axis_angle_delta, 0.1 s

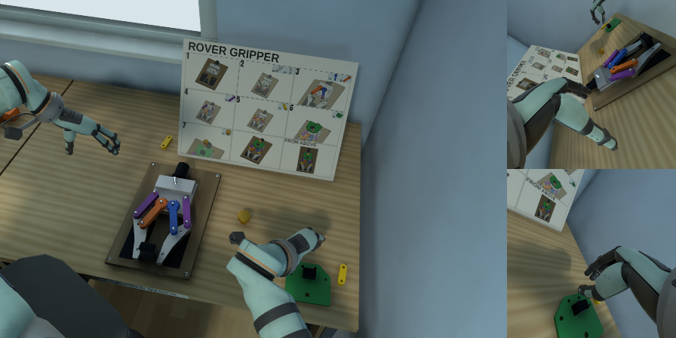R 500 -279 72, 31 -3 -95, 89 -33 30, 18, tips 12 24 104, 17 54 105, 4 55 105. L 380 213 140, 0 0 -100, -66 75 0, 81, tips 13 10 103, 18 -89 104, 3 -90 105. Base. Camera 132 -392 785, 52 35 -78, 60 -80 4

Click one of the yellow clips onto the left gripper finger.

right position: 1.1 -3.5 -0.4; rotation: 0.18 0.02 -0.98 19.3; gripper: 1.8; thumb: 0.0 0.0 0.0; index: 0.0 -0.1 0.0; middle: 0.0 0.0 0.0
left thumb: 0.0 0.0 0.0; index: 0.0 0.0 0.0; middle: 0.0 0.0 0.0
base: 0.0 0.0 0.0
